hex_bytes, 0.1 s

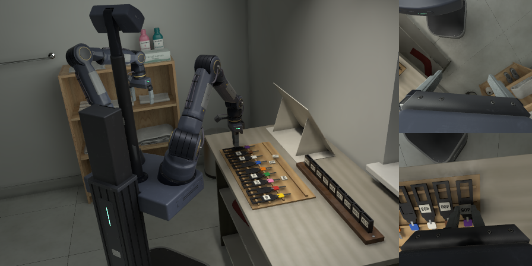R 113 902 1767, 0 100 0, -20 0 98, 27. L -347 683 1900, 0 100 0, -84 0 54, 110. Base. Camera 955, -3 43 90, 100 8 0

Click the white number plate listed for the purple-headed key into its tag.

80180182F800800800FFF800800800800800800000800800800
